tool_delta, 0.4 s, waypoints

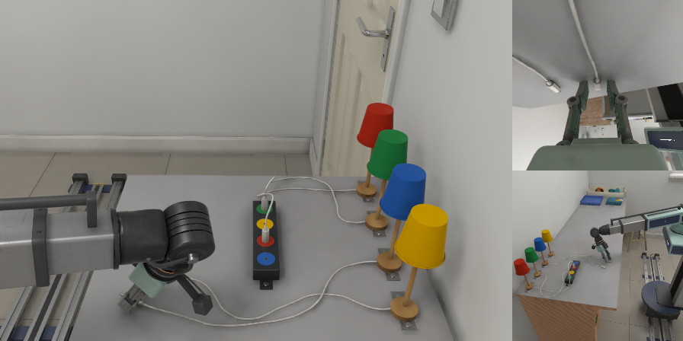R -200 669 594, -48 84 24, -44 0 -90, 32. Camera 692, 1 56 83, 100 -1 0

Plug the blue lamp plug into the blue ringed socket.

R502500503500499500468
